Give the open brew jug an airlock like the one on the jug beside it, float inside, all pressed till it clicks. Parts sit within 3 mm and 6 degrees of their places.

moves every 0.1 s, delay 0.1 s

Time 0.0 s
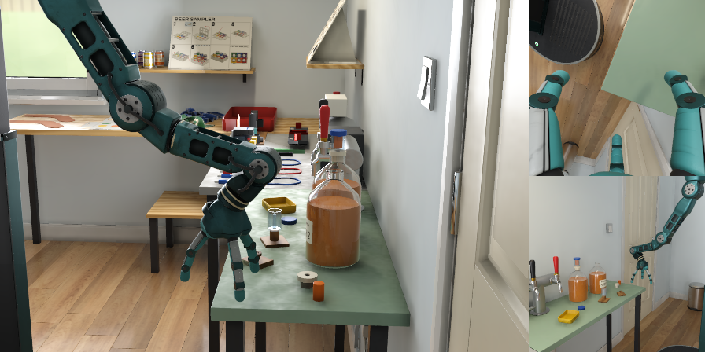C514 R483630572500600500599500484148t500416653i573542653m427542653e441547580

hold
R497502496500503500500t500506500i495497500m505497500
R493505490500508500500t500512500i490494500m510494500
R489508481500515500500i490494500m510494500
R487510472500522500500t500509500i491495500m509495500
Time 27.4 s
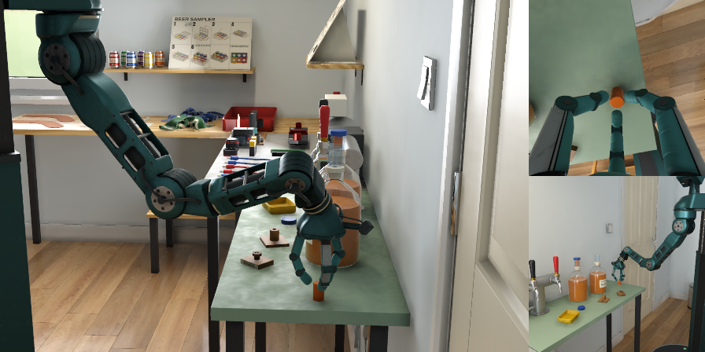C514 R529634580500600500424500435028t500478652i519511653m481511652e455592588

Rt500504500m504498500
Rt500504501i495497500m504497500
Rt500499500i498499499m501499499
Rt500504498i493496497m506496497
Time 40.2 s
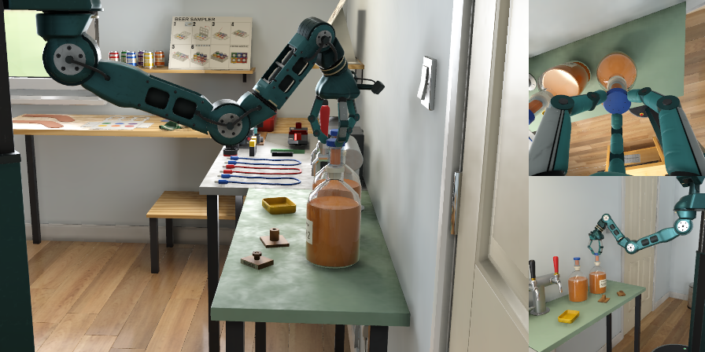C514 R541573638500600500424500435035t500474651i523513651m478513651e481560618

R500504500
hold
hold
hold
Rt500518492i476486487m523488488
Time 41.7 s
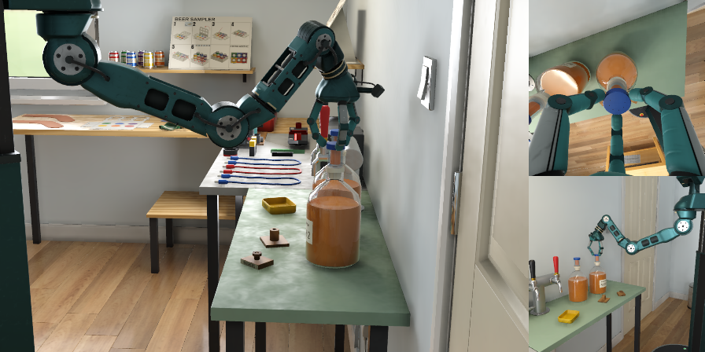C514 R541574638500600500424500435042t500471652i526515652m475514651e480562618

R501490500t500509501m507496501
R501492500t500506501i499500500
Rt500511494i483490492m515491492
Rt500524485i466481478m531482478
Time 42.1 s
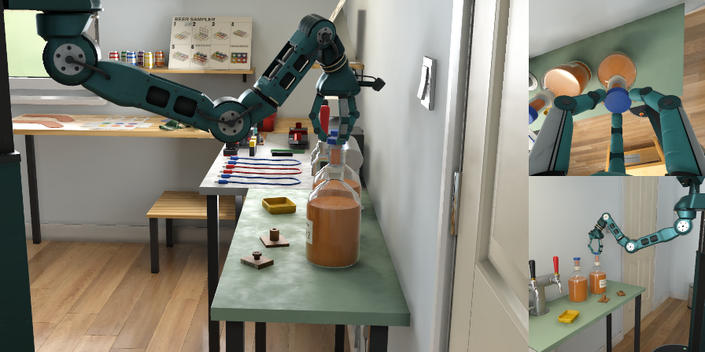C514 R541570638500600500424500435039t500473654i526515653m477513654e482559618

Rt500527484i464479475m533481475
Rt500524488i468482480m528484481
Rt500527486i465480476m531482478
R500503500t500530483i461478472m535480474
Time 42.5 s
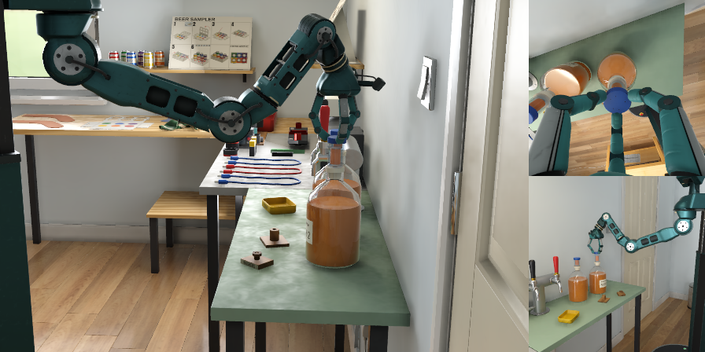C514 R541570638500600500424500435035t500474651i524514651m479512651e482559618

R500506500t500533480i458476467m538479469
R500508500
R500508500
R500508500m537479470
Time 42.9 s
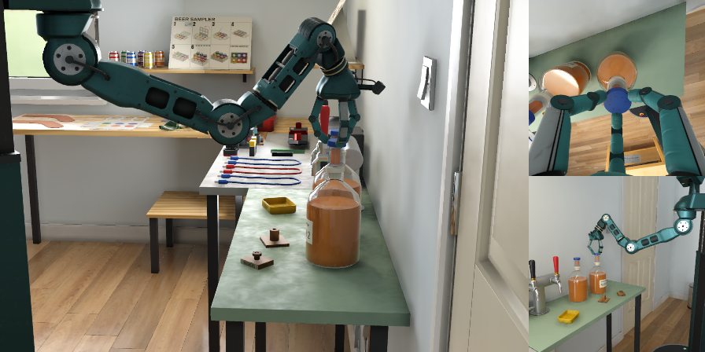C514 R541572638500600500424500435035t500474651i524514651m479512650e481560618

R500509500
R500510500t500533481m536480472
hold
R500508500
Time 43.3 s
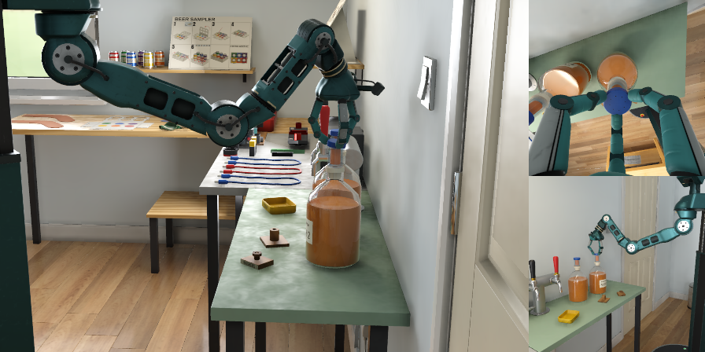C514 R541573638500600501424501435035t500474651i524514651m480512649e481561618

hold
Rm536480474
R500509500
R500511500
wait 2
R500512500m537479472
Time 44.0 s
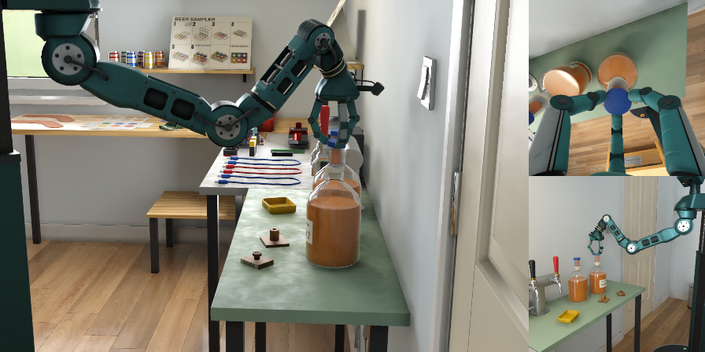C514 R541573638501600501424501435035t500474651i524514651m480512649e481561618

R500513500
hold
hold
R501508500
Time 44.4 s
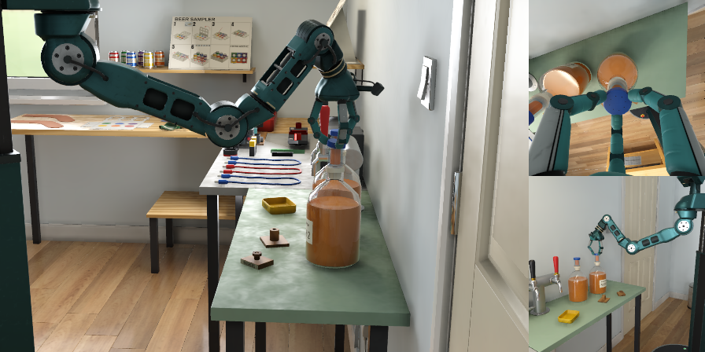C514 R541573638501600501424501435035t500474651i524514651m480512649e481561618

R501504500
R501501500
R500499500
R500496500
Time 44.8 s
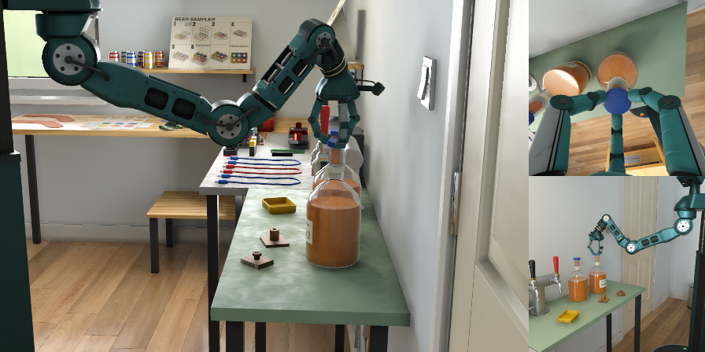C514 R541573638500600501424500435035t500474651i524514651m480512649e481561618

R500493500
R500491500
R500492500
R500495500
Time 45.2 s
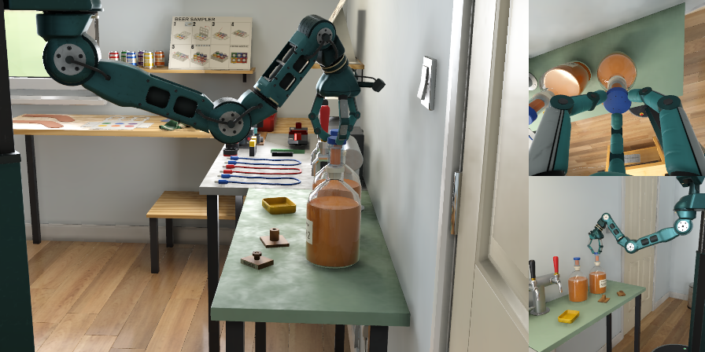C514 R541570638500600500424500435035t500474651i524514651m480512649e482559618

hold
hold
R499502501498500497500
R497504502497500495500
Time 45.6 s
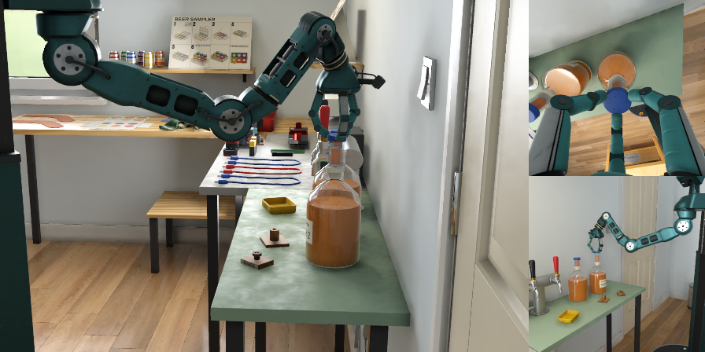C514 R541569638500600500424500435035t500474651i524514651m480512649e482558619

R497506502
R499508501
R500508500
R500507500
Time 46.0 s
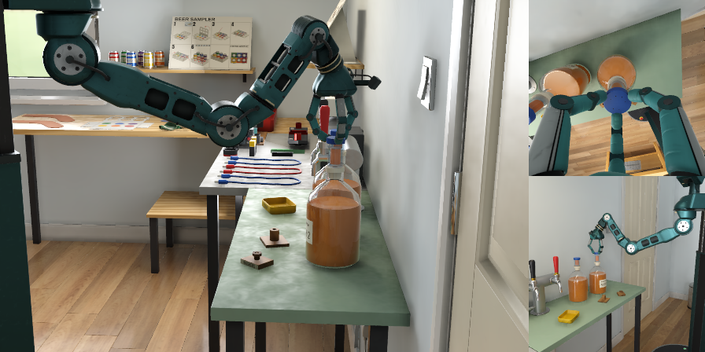C514 R541571639504600498424502435035t500474651i524514651m480512649e480562620

R500505500
R500504500
hold
hold
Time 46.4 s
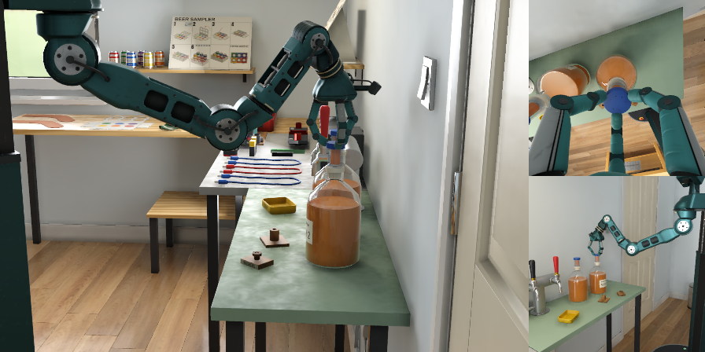C514 R541574639504600498424501435035t500474651i524514651m480512650e479563620

R500500500
Ri458476468m537478470
Rt500525487i466481479m530483480
Rt500509497i487493495m511493495
Rt500499500i500500501m500500501
Rt500499500i501500500m499500500
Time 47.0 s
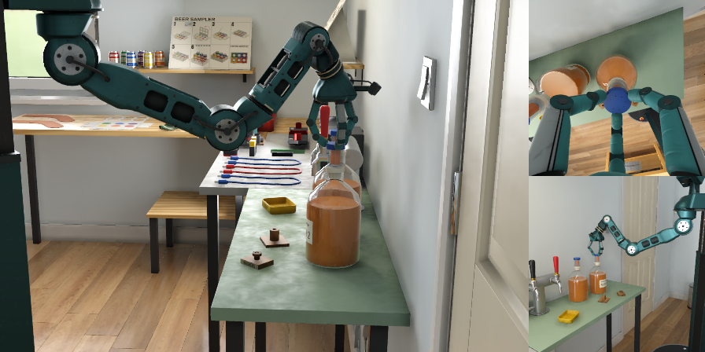C514 R541574639504600498424501435036t500474651i524514652m479512650e479563620

Rt500499500i501501500m499500500
Rt500499499i501501499m499500499
Rt500495500i504502499m496502500
Rt500493501i505503500m493504501
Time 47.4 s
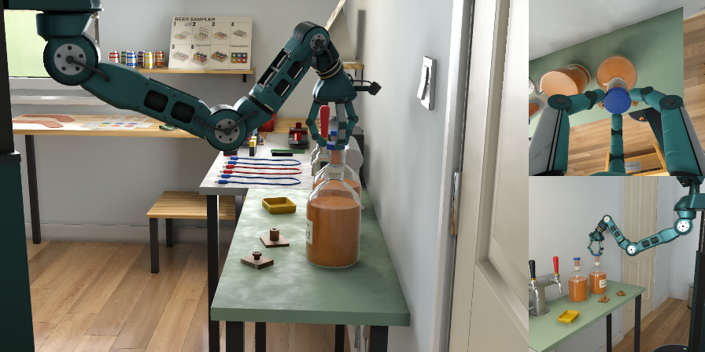C514 R541574639504600498424501435041t500471651i527515652m477513650e479563620

Rm493504501
Rt500497501m495503502
hold
R500496500
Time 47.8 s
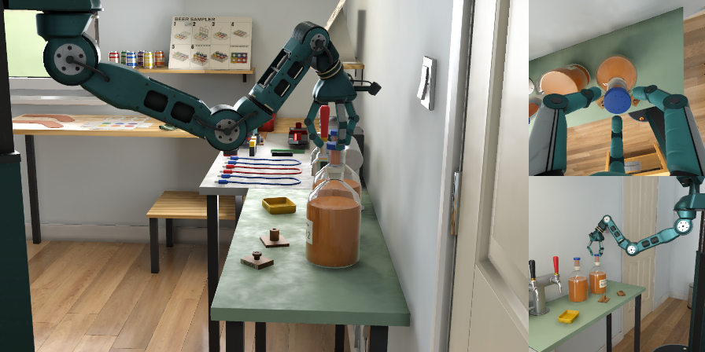C514 R541574639504600498424501435054t500465652i531518652m470517651e479563620

R500492500t500502500i498499500m502499500
R501490500501500502500t500503499i496498499m505497499
R502492499502500504500t500511497i486492495m514492495
R502495498502500504500t500502500i497499500m503498500
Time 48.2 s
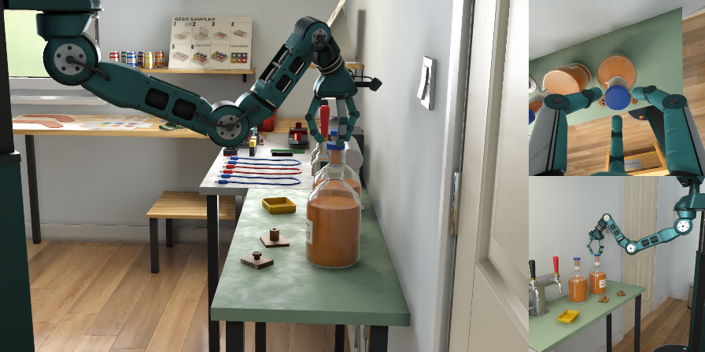C514 R541571639502600498424501435050t500467652i529517652m472516652e480561620

Rt500508498i490494497m510494497
Rt500495502i506504503m493504503
hold
Rt500498502i502501502m498501502
